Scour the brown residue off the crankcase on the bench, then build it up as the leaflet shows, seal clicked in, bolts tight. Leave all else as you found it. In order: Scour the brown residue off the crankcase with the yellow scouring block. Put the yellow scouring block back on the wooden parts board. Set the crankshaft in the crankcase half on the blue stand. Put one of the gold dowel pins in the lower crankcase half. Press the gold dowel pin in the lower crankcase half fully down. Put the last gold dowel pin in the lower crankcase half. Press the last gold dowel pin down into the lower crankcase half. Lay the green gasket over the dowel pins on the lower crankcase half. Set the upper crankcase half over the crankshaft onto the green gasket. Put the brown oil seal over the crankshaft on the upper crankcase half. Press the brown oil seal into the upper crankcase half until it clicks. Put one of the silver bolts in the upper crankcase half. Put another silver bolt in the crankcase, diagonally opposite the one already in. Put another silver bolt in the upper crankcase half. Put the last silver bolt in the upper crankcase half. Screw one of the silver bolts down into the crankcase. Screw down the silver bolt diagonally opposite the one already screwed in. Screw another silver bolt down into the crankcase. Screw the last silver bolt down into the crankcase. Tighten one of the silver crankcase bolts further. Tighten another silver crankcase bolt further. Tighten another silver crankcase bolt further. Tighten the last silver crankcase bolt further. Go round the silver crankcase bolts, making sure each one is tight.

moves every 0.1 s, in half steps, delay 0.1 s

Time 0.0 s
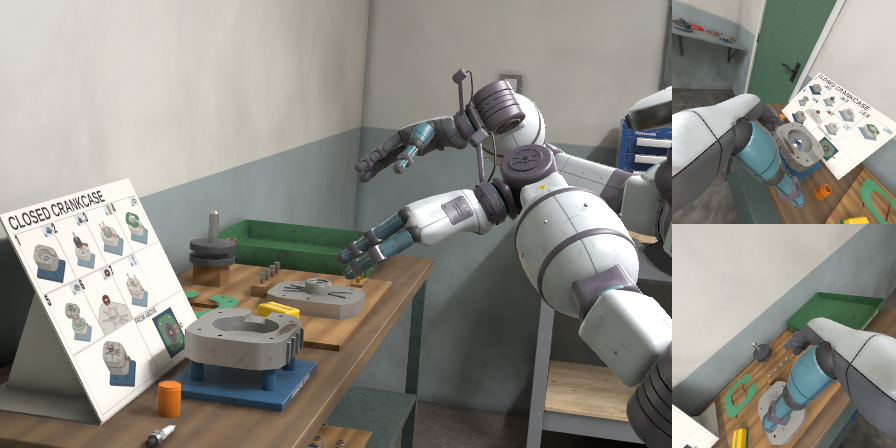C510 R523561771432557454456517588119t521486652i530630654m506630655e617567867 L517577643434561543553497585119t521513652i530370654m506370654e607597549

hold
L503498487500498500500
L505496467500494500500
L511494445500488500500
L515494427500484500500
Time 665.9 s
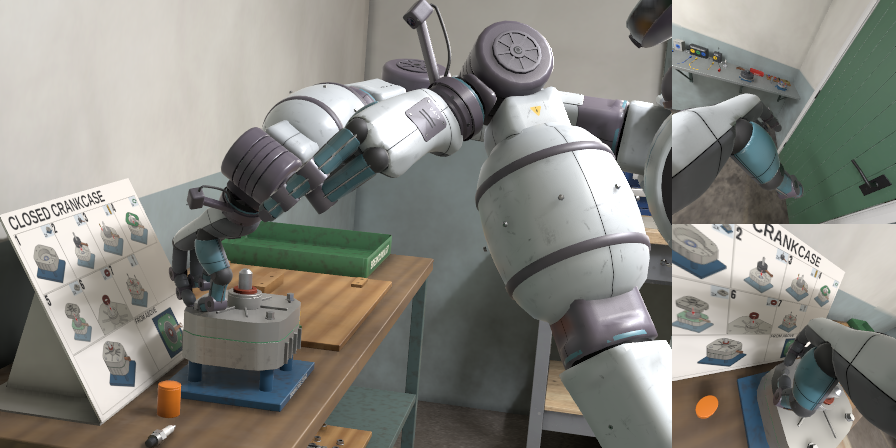C510 R454600630501600501434500575009t524537633i526579635m509555591e531523703 L490537503421561513514496599068t521502653i521382655m509446593e584596475

R497498502496400500500e537488599
R498502501496400500500m499500501
R497500502496406500500i500498500e536508585
R498500501497438502500t500504500i501495500m500500501
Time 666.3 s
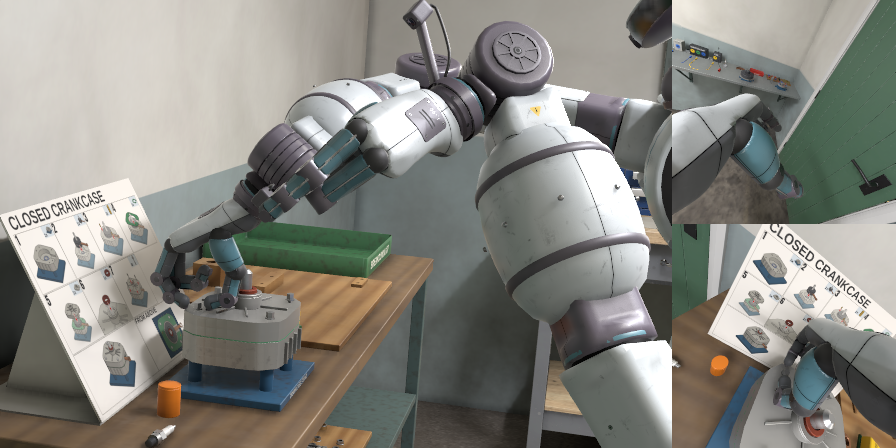C510 R454600630501600501401500514009t524537633i526579635m508554592e538521721 L490537503422561513514496599068t521502653i521382655m509446593e584596475

hold
Rt500504500i501495500
R500500500499502498500t500503500i500495500
Ri500495500
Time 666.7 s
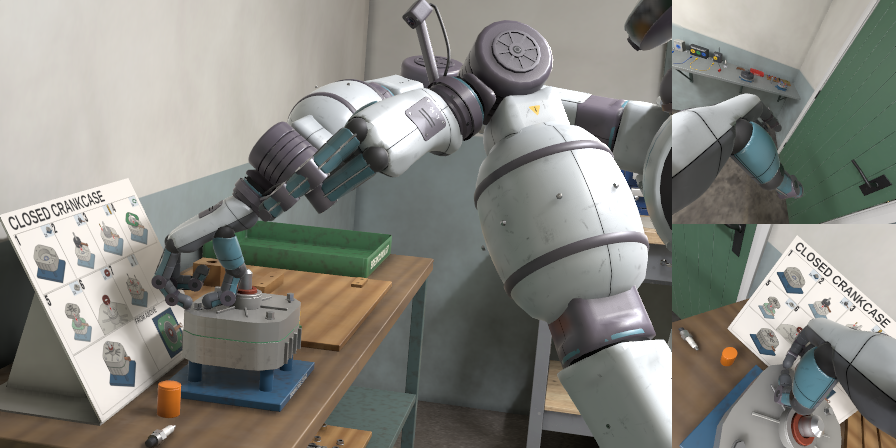C510 R454600630500600500400500496002t524541633i527574635m509554593e540522728 L490537503422561513514496599068t521502653i521382655m509446593e583596474

R499500503500510500500t500503500i501495500
R501502502500544500500t500503500i500500499e486494467
R502502499500582500500t500502499i500497498m500500499
R503502496502606499500t500506497i501492496m500500496e462494407
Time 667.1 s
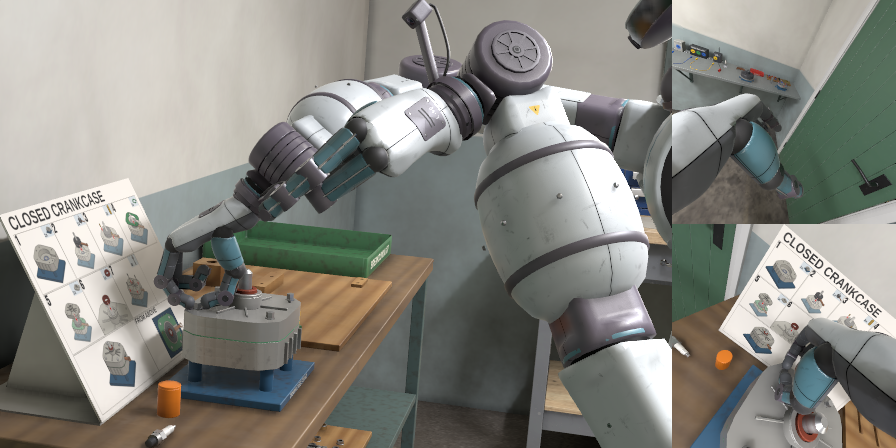C510 R454599631501600500401501515000t524543633i527571636m509554593e539521726 L490536503421561513514496599068t521502653i521382655m509446593e584596475

R503508496502616499500t501509495i502491495m500499496
R503504496503620498500t501507497i501492496m500500496e460516383
R503504496503620498500t502508497i502491496m500500496
R502506495505618497500t502509496i502490495m500500496e471526379
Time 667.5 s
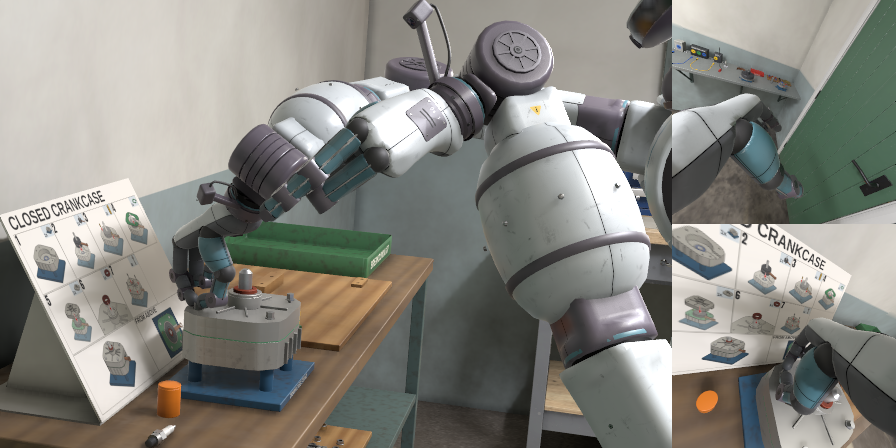C510 R455599631500600498442502582000t524544632i527570635m509554588e532523707 L490537503422561513513496599068t521502653i521382655m509446593e584596475

R500506496505618497500m500500496e477530380
R499506494503620498500e483526383
R497506495503618498500m500500497e492504388
R498506497503582498500t501504499i501496498m500499500e497488417
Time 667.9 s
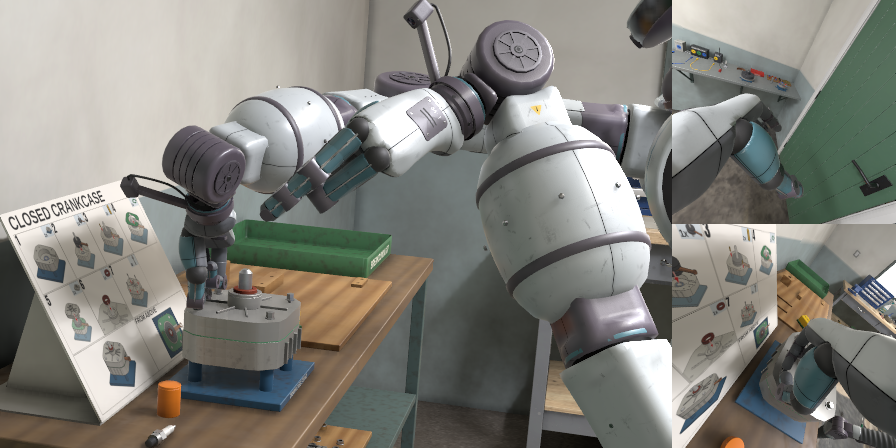C510 R455599630500600499521501598000t524544632i527569635m509554584e527528685 L490537503422561513513496599068t521502653i521382655m509446593e584595474

R496506497502538499500t500499500i501500500m500500502
R497506499500510500500i500501500
Rt500498500
R498504501502502499500t500498500i499501500
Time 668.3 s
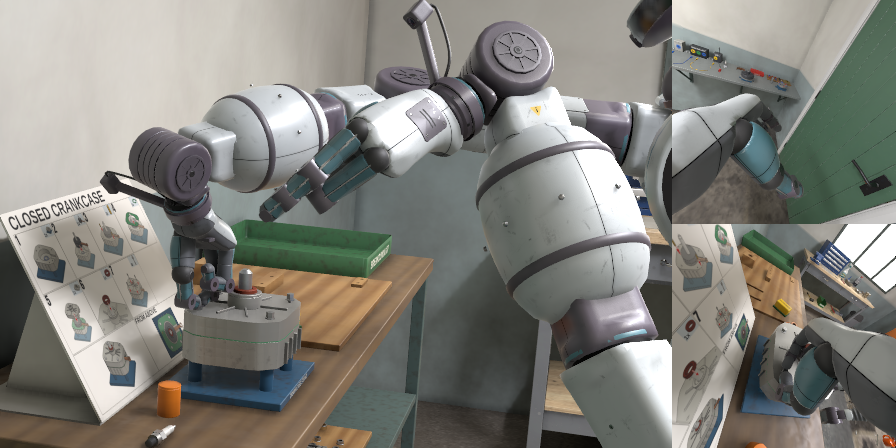C510 R455600629500600500547500588000t524544632i528570635m509554585e527527675 L490537503422561513514496599068t521502653i521382655m509446593e584596475

R498502501502500499500t500497500i499503500
R498502501500470500500t500493501i499508500m500500502e499502523
R499500503497432499500i499510501m500500504e502504561
R500500504497406499500t500497501i499506501m500500505e505510587
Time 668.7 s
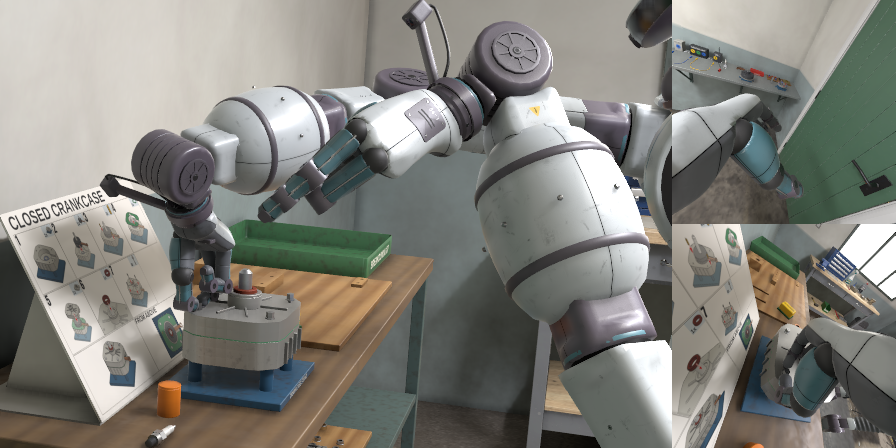C510 R455600629500600500535500594006t524538632i527576635m509554587e527527675 L490537503422561513514496599068t521502653i521382655m509446593e584596475

R500498504498400501500t500501500m500500505
R500502504499400503500i500499500
R498498501499400503500
R498500501498400501500
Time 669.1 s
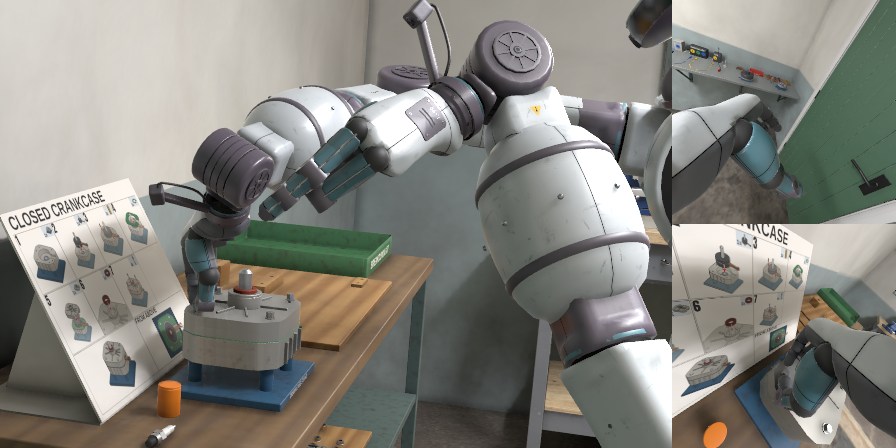C510 R454600630500600500467500594009t524538633i526579635m509554592e529526693 L490537503421561513514496599068t521502653i521382655m509446593e584596475

R498502501497400499500e529478601
R497500504497400499500
R499500503497400499500e536486597
R498500501496400500500m500500501
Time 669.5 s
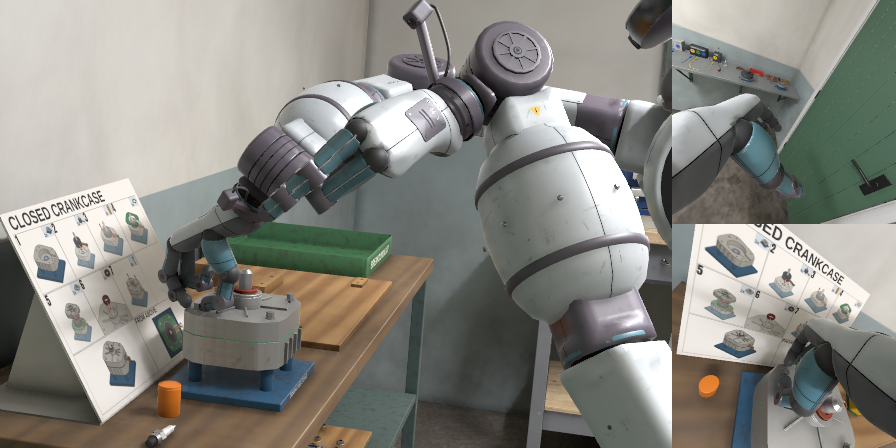C510 R454600630501600501414500550008t524538633i526579635m509554592e534521711 L490537503422561513514496599068t521502653i521382655m509446593e584596475

R497500499496402500500i500499500e538506589
R497502502496432500500t500503500i500495500
R497500502496470500500t500504500
Ri501495500
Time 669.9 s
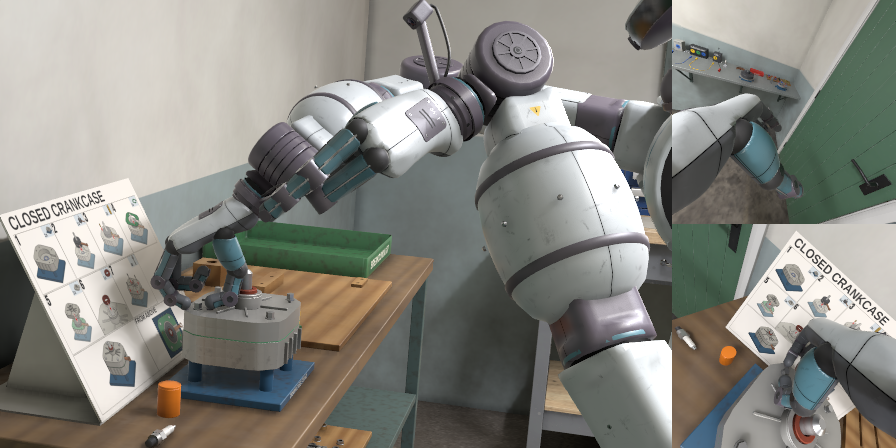C510 R454600631500600501400501496006t524539633i526576635m509554593e540522727 L490537503422561513514496599068t521502653i521382655m509446593e584596475

R501502497497502499500t501503500i501495500
Rt501503500i501495500
R501502502500506500500t500498500i500495500
R501502502500536500500t500500499i500498499e487494473
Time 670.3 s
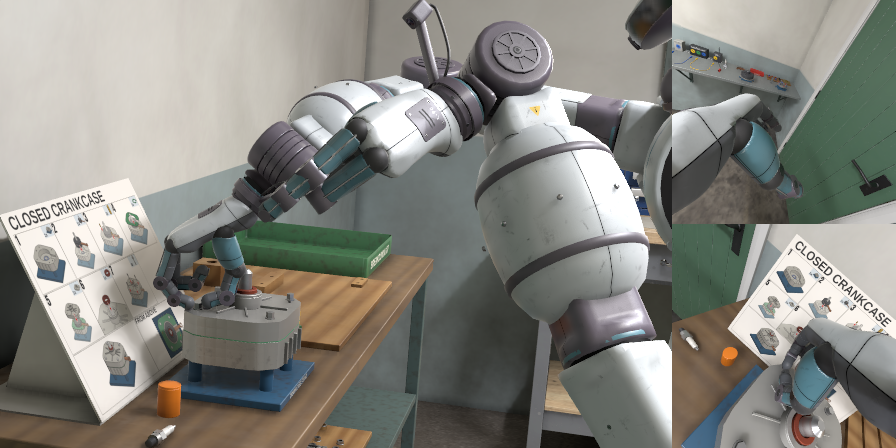C510 R454600630501600500400501496000t524543633i527571636m509554593e540522728 L490537503422561513514496599068t521502653i521382655m509446593e584596474

R503502501500576500500t500506497i501493496m500500497
R503502496502604499500t501512495i502489493m500499496e464492410
R503500496503614501500t502514494i503487492
R503500494504618500500m500500496e460512383
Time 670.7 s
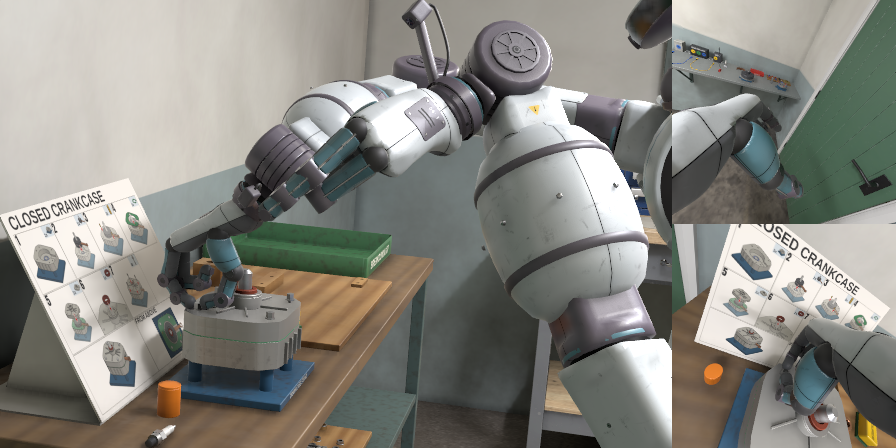C510 R454600631501600499412501548000t523543632i527570635m509554590e536522719 L490537503422561513514496599068t521502653i521382655m509446593e584596475

R504504495503620498500t503515494i502486493m500500496
R501504493503620498500m500500496e469526378
R499504494503620498500m500500496e476524378
R499504494503620498500e483528383
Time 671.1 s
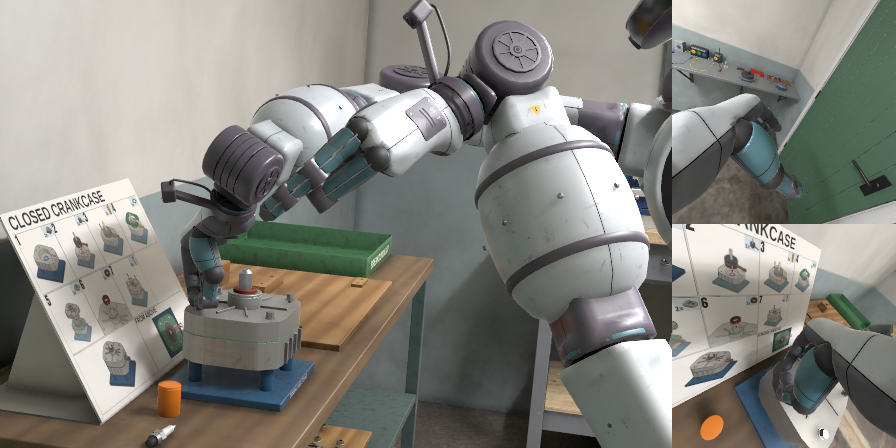C510 R455599630500600498476501597000t523544633i527569636m509554585e529526697 L490537503422561513513496599068t521502653i521382655m509446593e584596474

R497506495503618498500t503514493i503486492m500500496e489510385
R497506495503590498500e495492409
R496506497503546498500m500500497
hold
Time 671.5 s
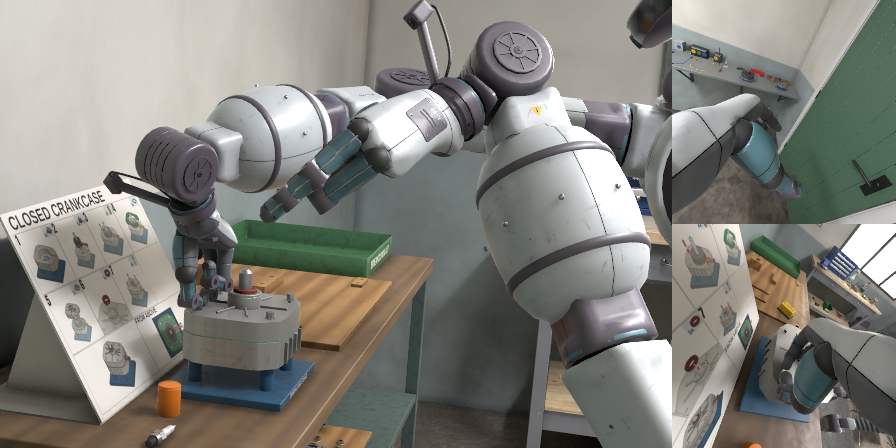C510 R455599629500600500544500590000t524545633i528569636m509554581e527527677 L490537503422561513513496599068t521502653i521382655m509446593e584596475

Rm500501498
hold
R498502501
hold
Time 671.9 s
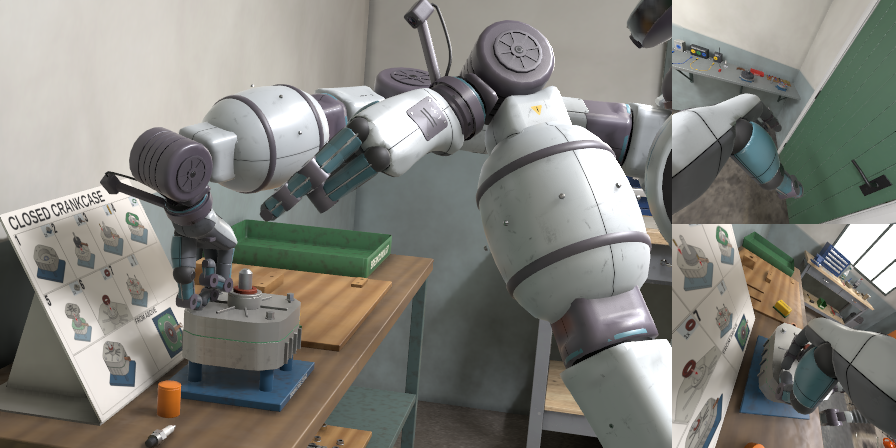C510 R455599629500600500546499589000t524545633i529569636m509555579e527527674 L490537503421561513514496599068t521502653i521382655m509446593e584596475

hold
hold
R500500500
hold
hold
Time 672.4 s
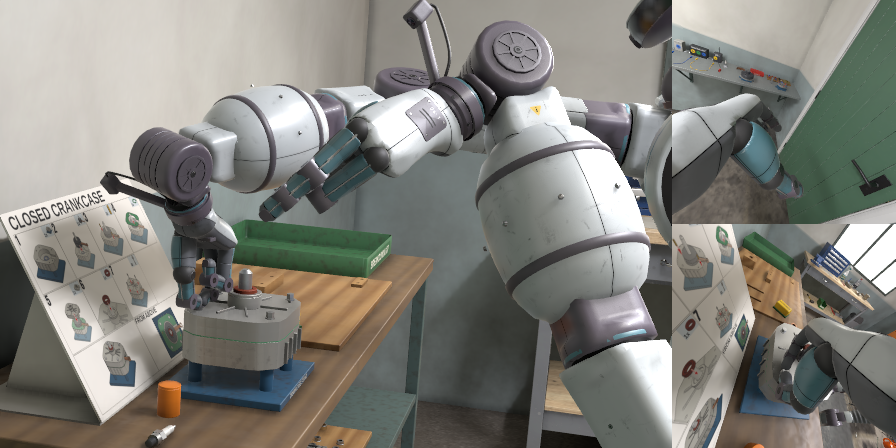C510 R455599629500600501546499589000t525545633i529569636m509555579e527527675 L490537503422561513514496599068t521502653i521382655m509446593e584596475

hold
R498504501t502512494i502487492m500501500
R497506502500502500500t501506498i500494497
Rt500499500i499500500m500499500
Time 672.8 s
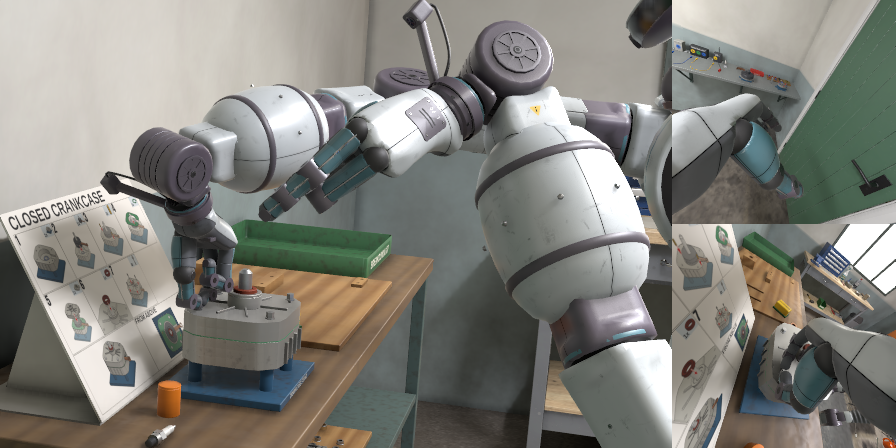C510 R455599629501600500546499589000t525545633i532568636m509555579e527527675 L490537503422561513514496599068t521502653i521382655m509446593e584596475

R497506502500502500500i496502500m500499500
R498506501500502500500
R498504501500496500500t501499500i500502500
R501504502497462499500t501498500i500503501e500498532
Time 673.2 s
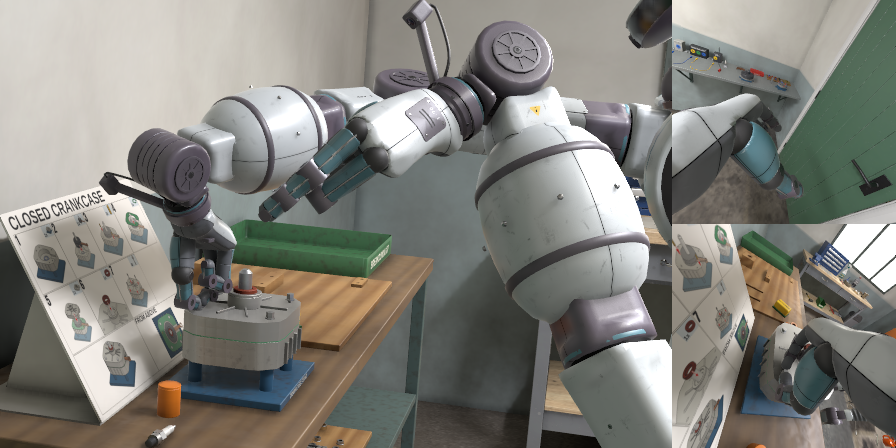C510 R455600630500600501547499588000t524543633i529570635m509555579e527527674 L490537503422561513514496599068t521502653i521382655m509446593e584596475

R499502503497426499500t500494500i499508500m500500502e502504565
R499502503498404501500t500491501i499511500m500500507
R499500503498400501500t500494501i498507500m500500510e512454578
R499498503498398501500t499499500i498503500m500499509
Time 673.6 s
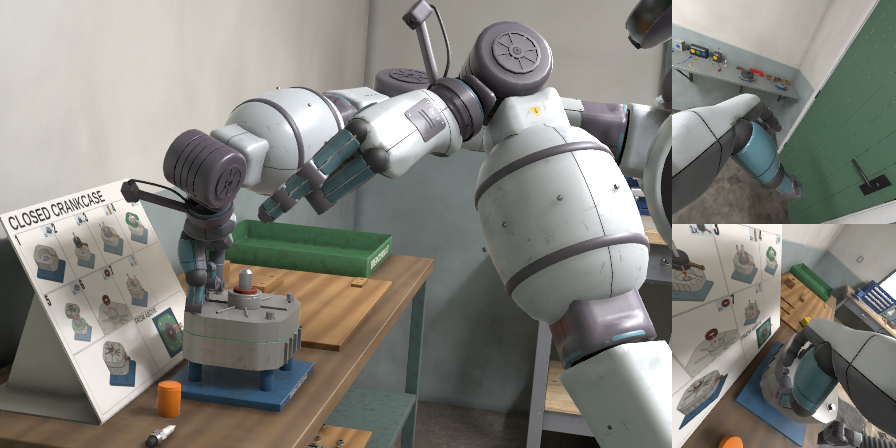C510 R455600630501600500498500600010t525536633i528579635m509554583e527527684 L490537503422561513514496599068t521502653i521382655m509446593e584596475

R499500503498398501500t500502500i499499500m500500507
R499504503498400501500
R497500504498400501500t500501500i500499500
R497500504498400501500e532486599
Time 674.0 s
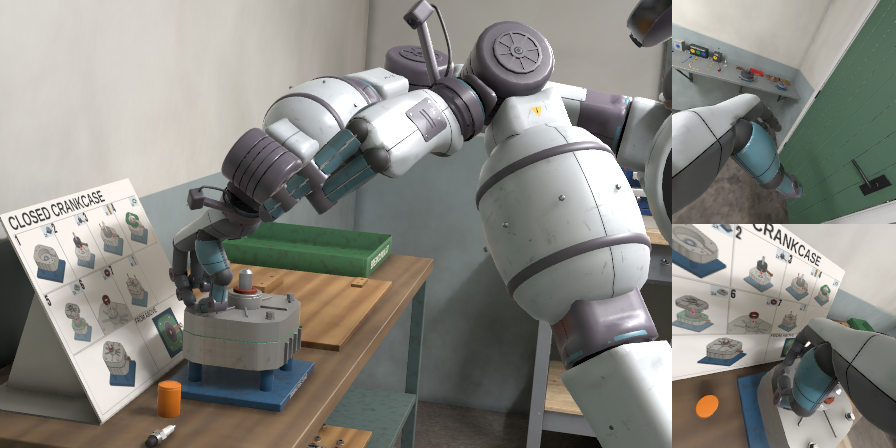C510 R454600630501600501434500575009t524537633i527579635m509554592e531518701 L490537503421561513514496599068t521502653i521382655m509446593e584596475

R498500501497398499500
R497498499496398500500m499500501e537500596
R498502501496406500500t500501500i500499500
R498500501497440502500t500504500i500495500
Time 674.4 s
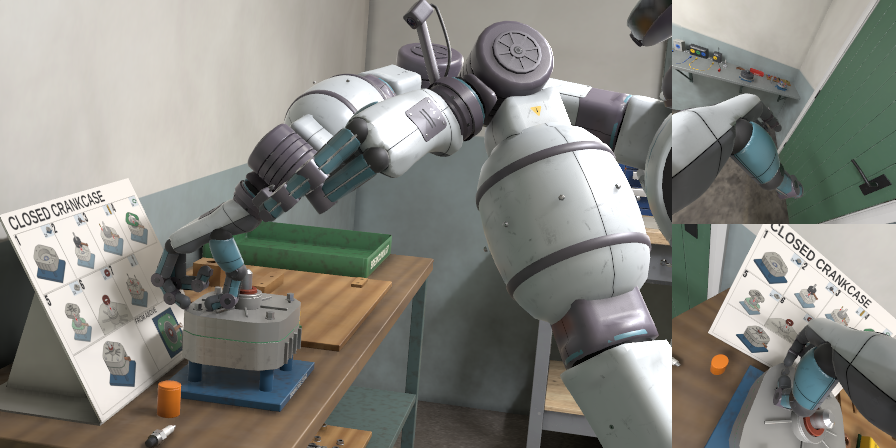C510 R454600631501600501401501514009t524537633i526579635m509554593e538517720 L490537503422561513514496599068t521502653i521382655m509446593e584596475

Rt500504500
R499500498t500504500i501495500
Rt500503500i501495500
Rt500503500i501495500
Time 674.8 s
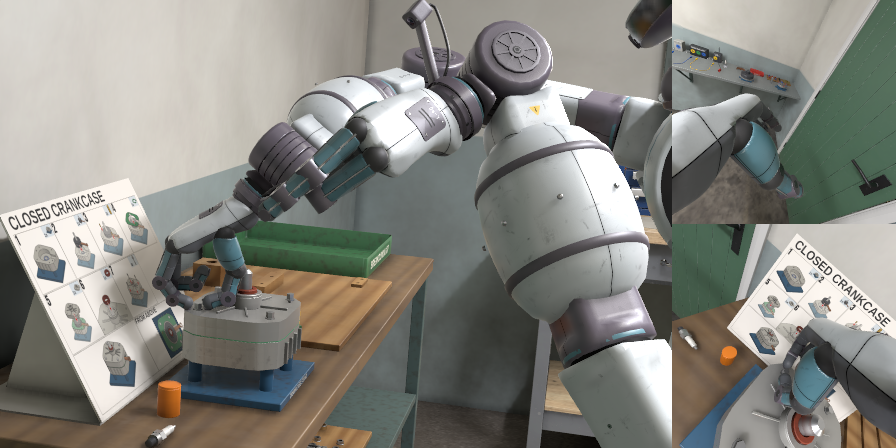C510 R454600631500600501400500496002t524542633i527573635m508554593e540518727 L490537503422561513514496599068t521502653i521382655m509446593e584596475

R501502502499510498500t500503500i500495500
R503502501499544498500t500499500i500499500e486488467
R503502498500582500500t500504497i501495496m500500498
R504502495503606501500t501511494i502488493m501499496e462498407
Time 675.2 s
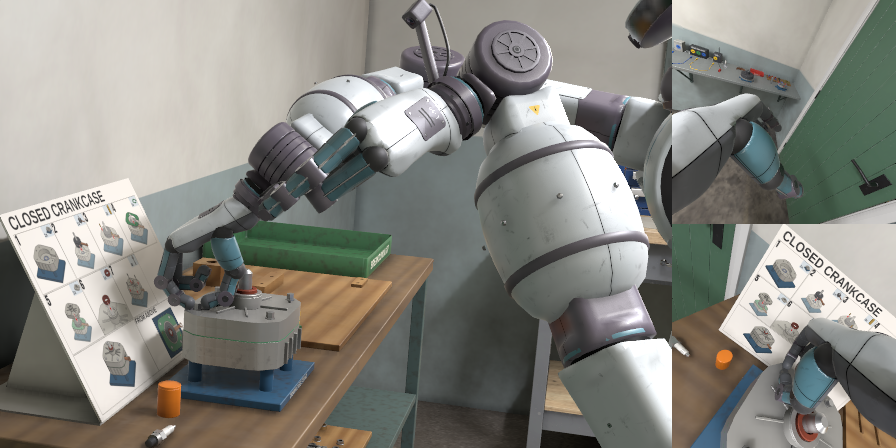C510 R454600631501600499401501515000t524543634i527571636m508554593e540518725 L490537504422561513514496599068t521502653i521382655m509446593e584596475

R503500496504616500500t502515492i503485491e459506390
R503500496503618498500i503485492m500500496
R503500496503620498500i503485492m500500496e466524382
R502500495503620498500m500500496
